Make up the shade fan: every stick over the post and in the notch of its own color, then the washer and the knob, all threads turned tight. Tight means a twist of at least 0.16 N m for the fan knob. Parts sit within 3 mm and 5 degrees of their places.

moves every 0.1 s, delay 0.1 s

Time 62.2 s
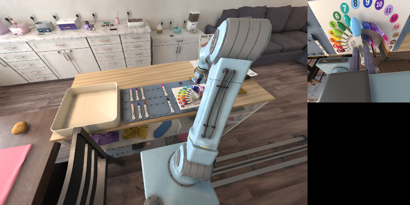C552 R572622389500600500595500532010e550530322

R501503503
R501506503
R500508501
R500514500
R500521500
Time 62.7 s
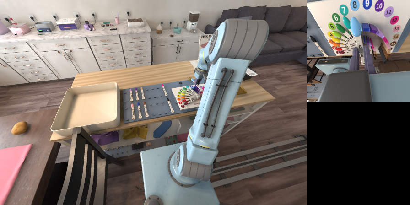C552 R572624390500600500595500532010e550531323

R500525500
R500524500
R500517500
R500510500
hold
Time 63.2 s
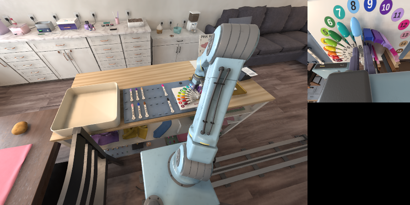C552 R572636390500600500595500532010e552534329

hold
hold
R500500500500499500511
hold
hold
